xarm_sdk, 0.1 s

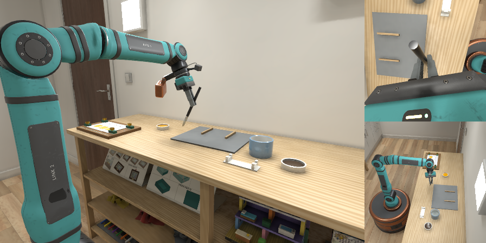R 621 82 1044, 19 -29 -94, -83 -55 0, 11. Base. Camera 36 -621 1180, 58 78 -23, 80 -60 -2
arm.set_servo_cartesian([621.2, 81.9, 1043.9, 179.8, -20.5, -56.4])
arm.set_gripper_position(89)
base.move(0.0, 0.0, 0.0)

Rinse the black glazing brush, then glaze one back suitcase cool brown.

arm.set_servo_cartesian([596.4, 150.7, 1044.8, 180.0, -19.9, -56.4])
arm.set_gripper_position(2)
base.move(0.0, -0.1, 0.0)
